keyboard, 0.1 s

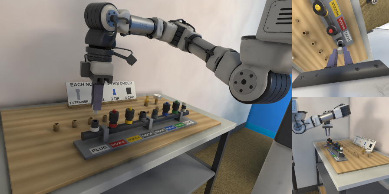R -115 170 453, 0 100 0, 45 0 -89, 19. Base. Camera 312, 4 28 96, 99 -14 0

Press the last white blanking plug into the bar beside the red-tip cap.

> f7 x19
